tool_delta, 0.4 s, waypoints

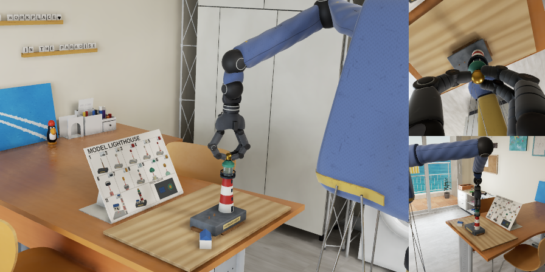R 109 573 1790, -1 100 -1, 93 1 37, 14, tips 0 -20 158, 15 16 159, -15 16 159. Base. Camera 834, 1 26 96, 100 -4 0

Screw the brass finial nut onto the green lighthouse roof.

R501500501500500590487t500506498i500495497m500496498 B500500500
